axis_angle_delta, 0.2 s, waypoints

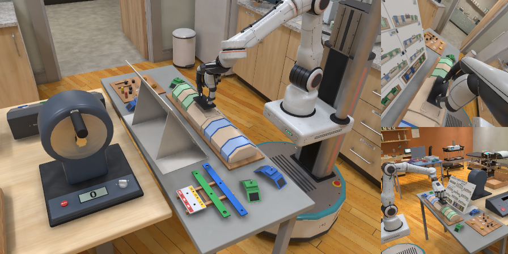R 554 -41 122, 3 0 -100, 4 -100 0, 32, tips 21 31 177, 21 105 178, 9 64 89, -15 60 80, -31 60 72. Base. Camera 1107 1013 825, -34 -73 -59, -91 41 2

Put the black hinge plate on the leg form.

position: -0.2 1.6 -0.6; rotation: 0.76 0.65 -0.05 0.8; gripper: 1.7; thumb: 0.1 0.8 -0.1; index: 0.1 -0.7 -0.1; middle: 0.0 0.0 0.0; ring: 0.0 0.0 0.0; little: 0.1 0.0 0.0
base: 0.0 0.0 0.0
